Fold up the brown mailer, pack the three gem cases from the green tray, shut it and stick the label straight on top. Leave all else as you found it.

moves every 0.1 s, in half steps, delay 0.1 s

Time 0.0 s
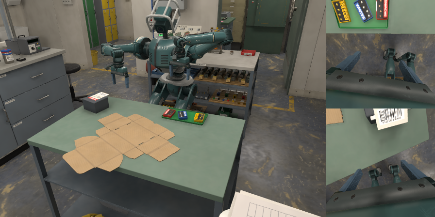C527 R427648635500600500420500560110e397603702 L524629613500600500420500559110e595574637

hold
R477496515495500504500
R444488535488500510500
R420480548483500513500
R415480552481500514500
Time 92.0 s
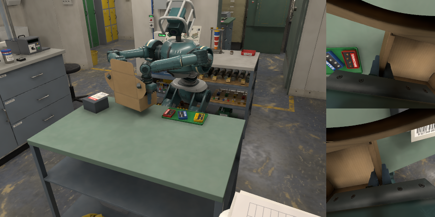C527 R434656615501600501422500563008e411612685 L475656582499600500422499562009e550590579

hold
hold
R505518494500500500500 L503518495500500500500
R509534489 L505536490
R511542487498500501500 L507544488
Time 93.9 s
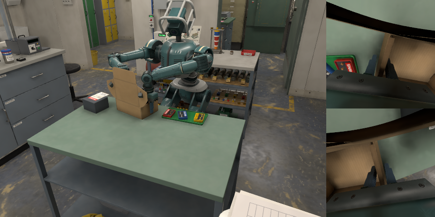C527 R436668612500600500422499563023e413617682 L476669579499600500422499562024e550596577

R500466500 L499466498
R500436500 L500436500
R500420500498500501503 L502420501e509460510
R499426502 L502426499500500500503
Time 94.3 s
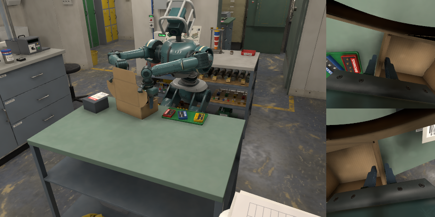C527 R436658612500600500422500562023e413614682 L476659578499600500422499562024e551593578

R490464509 L500456500
R484504515502502499500 L500486500
R489526512
R497532503
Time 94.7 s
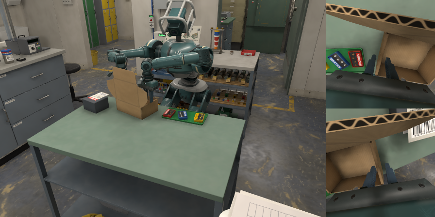C527 R434654614500600500422500563026e411611684 L477651578499600500422499562027e552588579

R500534500
R498538501500500500500
R497538503
R497532503
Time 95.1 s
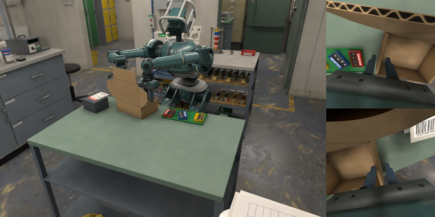C527 R434655614500600498422502563026e411612685 L477651579499600500422499562027e552588579

R499504502
R499476502
R500472500
hold
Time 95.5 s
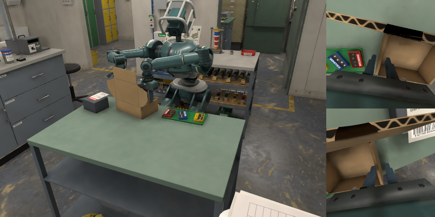C527 R434652614500600500422500563026e411610685 L477651578499600500422499562027e552588579

R500498500
hold
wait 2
R501498502 L500500500
L502498501
